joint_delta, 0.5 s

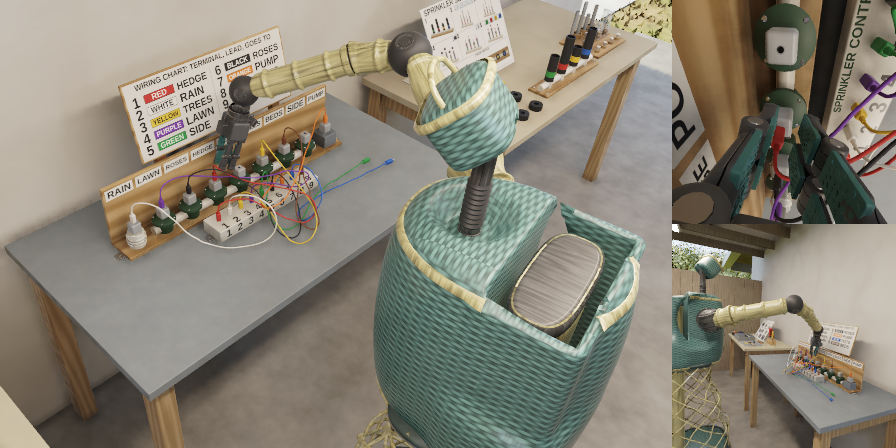R joints 112 37 47 77 -51 -53 -45, 919 -261 150, 13 28 -95, -92 39 -1, 22. Torso joints 682. Base. Camera -266 944 1355, 41 -64 -65, -82 -58 5

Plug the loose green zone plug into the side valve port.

R589507444519458378505500 T499 B500500500
